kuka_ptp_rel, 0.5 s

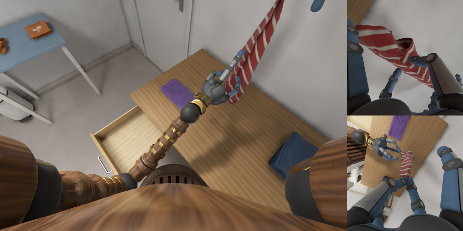R joints 61 117 -72 97 120 -103 111, 622 -319 1387, -1 0 -100, 38 -92 0, 0, tips 0 -2 177, 115 0 177, 10 7 182, -116 0 177. L joints 71 0 -117 117 1 -25 -91, 576 -273 1058, 69 -72 3, 72 69 0, 36, tips 0 28 179, 145 0 159, 0 -28 179, -146 0 158. Torso joints 368. Base. Head 0 63. Camera 98 -3 1592, 45 0 -89, 0 -100 0

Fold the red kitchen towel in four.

L: PTP_REL {A1 8.65, A2 -5.13, A3 -1.41, A4 -2.94, A5 28.02, A6 -4.27, A7 -29.09}
L: GRIP(10.9)
L: SET_thumb({thumb_x 0.0, thumb_y -11.3, thumb_z -5.4})
L: SET_index({index_x -6.2, index_y 0.0, index_z 4.1})
L: SET_middle({middle_x 0.0, middle_y 16.6, middle_z -7.4})
L: SET_ring({ring_x 5.3, ring_y 0.0, ring_z 4.7})
